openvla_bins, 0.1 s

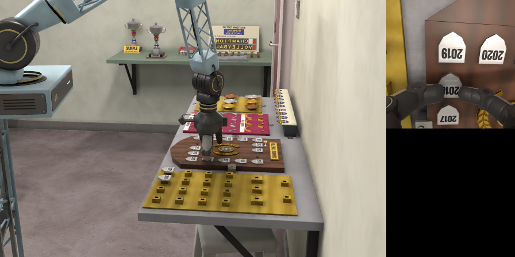R 54 101 1731, 1 93 36, 12 -36 92, 18, tips 0 -21 158, 30 125 157, 0 21 160, -30 124 157. Base. Camera 651, 0 -95 -30

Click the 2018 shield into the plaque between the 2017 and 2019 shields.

128 129 128 128 128 128 24 128 129 128 128 128 128 128 127 128 128 128 128 128 128 128
